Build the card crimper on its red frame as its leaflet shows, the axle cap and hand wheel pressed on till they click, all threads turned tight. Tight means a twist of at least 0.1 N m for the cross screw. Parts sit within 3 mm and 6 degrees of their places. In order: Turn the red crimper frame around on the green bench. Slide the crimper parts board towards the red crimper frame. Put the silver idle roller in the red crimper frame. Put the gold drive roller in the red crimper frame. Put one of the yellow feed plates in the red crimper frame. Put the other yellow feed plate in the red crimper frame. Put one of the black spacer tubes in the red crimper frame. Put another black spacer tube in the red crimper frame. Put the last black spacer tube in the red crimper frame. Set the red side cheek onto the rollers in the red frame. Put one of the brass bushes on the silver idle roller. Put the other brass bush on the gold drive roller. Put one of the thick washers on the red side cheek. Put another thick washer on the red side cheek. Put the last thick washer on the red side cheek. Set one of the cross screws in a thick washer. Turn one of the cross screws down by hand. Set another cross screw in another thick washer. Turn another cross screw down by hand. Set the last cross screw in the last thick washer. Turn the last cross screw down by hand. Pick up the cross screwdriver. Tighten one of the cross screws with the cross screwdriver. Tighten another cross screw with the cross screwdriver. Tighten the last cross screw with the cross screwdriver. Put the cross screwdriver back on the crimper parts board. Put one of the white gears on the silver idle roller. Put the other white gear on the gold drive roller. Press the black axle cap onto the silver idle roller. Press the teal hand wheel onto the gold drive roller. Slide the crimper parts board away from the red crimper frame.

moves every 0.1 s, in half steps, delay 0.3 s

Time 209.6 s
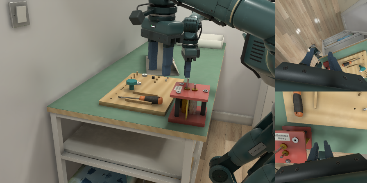C522 R552593530500600499497501600020e585530597 L514551412500600500445500584046e568517364

R467524599500432500500e541514523
R467524601501432502500
R467524601500432500500
R470530591500436500500
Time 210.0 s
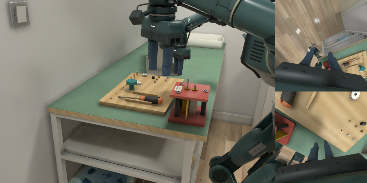C522 R545599552500600499448501585020e597534605 L514551412500600500445500584046e568517364

R474538578501446502500
R483536554501464502500
R491522524500482500500
R497510503
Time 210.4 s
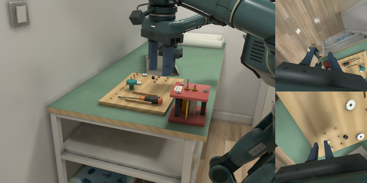C522 R538605573500600499414501551020e604538608 L514551412500600500445500584046e568517364

hold
hold
hold
R502526499
